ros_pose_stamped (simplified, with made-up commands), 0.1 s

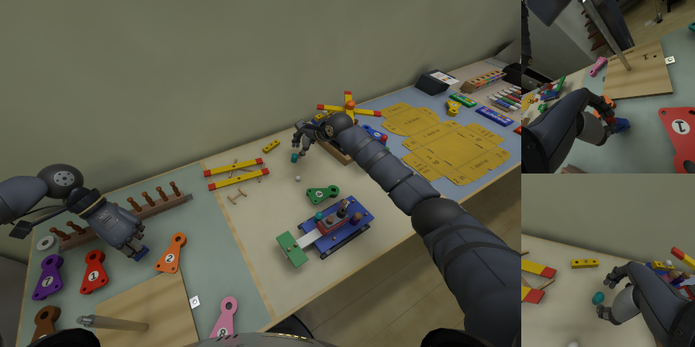R 683 -138 64, -4 24 -97, 99 13 0, 41, tips 15 19 124, 23 75 125, 6 75 125, -10 40 66, -21 39 60. L 318 335 73, 0 0 -100, 53 85 0, 10, tips 16 -36 122, 23 -61 125, 6 -61 124, -10 -40 58, -21 -40 53. Base. Head 0 52. Camera 126 0 622, 62 0 -78, 0 -100 0
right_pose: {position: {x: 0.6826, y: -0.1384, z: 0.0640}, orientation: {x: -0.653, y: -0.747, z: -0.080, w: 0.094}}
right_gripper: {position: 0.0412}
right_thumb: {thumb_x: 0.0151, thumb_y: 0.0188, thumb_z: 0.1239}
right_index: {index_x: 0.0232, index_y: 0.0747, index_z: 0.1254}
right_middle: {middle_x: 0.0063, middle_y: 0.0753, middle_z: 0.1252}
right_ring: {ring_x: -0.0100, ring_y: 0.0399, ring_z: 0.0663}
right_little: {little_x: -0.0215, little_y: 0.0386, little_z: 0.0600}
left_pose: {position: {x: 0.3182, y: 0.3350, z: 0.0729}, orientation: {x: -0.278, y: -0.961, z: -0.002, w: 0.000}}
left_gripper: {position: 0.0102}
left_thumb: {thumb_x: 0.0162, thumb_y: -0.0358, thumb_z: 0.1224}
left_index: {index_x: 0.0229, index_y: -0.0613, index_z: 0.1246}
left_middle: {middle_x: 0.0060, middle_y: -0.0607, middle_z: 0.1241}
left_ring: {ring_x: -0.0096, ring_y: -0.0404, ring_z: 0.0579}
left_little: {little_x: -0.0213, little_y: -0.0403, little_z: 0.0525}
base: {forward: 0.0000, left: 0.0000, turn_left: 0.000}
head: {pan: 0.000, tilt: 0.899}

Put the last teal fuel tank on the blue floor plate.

right_pose: {position: {x: 0.6824, y: -0.1385, z: 0.0641}, orientation: {x: -0.653, y: -0.747, z: -0.080, w: 0.094}}
right_gripper: {position: 0.0408}
right_thumb: {thumb_x: 0.0152, thumb_y: 0.0187, thumb_z: 0.1239}
right_middle: {middle_x: 0.0062, middle_y: 0.0745, middle_z: 0.1251}
right_ring: {ring_x: -0.0100, ring_y: 0.0399, ring_z: 0.0657}
right_little: {little_x: -0.0213, little_y: 0.0386, little_z: 0.0601}
left_pose: {position: {x: 0.3181, y: 0.3174, z: 0.1021}, orientation: {x: -0.284, y: -0.959, z: -0.001, w: 0.001}}
left_gripper: {position: 0.0000}
left_thumb: {thumb_x: 0.0172, thumb_y: -0.0545, thumb_z: 0.1148}
left_index: {index_x: 0.0215, index_y: -0.0497, index_z: 0.1205}
left_middle: {middle_x: 0.0054, middle_y: -0.0503, middle_z: 0.1191}
left_ring: {ring_x: -0.0100, ring_y: -0.0414, ring_z: 0.0565}
left_little: {little_x: -0.0213, little_y: -0.0413, little_z: 0.0514}
head: {pan: -0.002, tilt: 0.896}
